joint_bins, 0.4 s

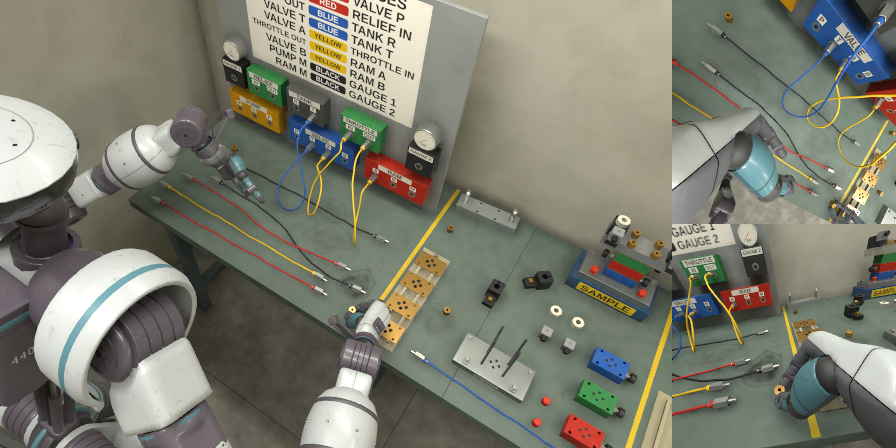R joints -14 49 11 123 49 -34 50, 498 -356 821, 23 60 -77, 94 -35 1, 2, tips 20 43 153, 24 74 155, 9 56 78. L joints 45 31 -28 120 63 -93 119, 575 14 967, -16 -90 -40, -39 -32 87, 17, tips 21 -32 153, 23 -86 156, 8 -54 93. Torso joints 500. Base. Camera -68 -651 2067, 50 32 -80, 56 -83 2

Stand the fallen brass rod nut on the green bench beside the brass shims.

128 127 128 128 128 127 129 8 127 118 131 126 139 131 128 128 128 128 128 128 128 128 128 128 36 128 128 128 128 128 128 128 128 128 128 128 128 128
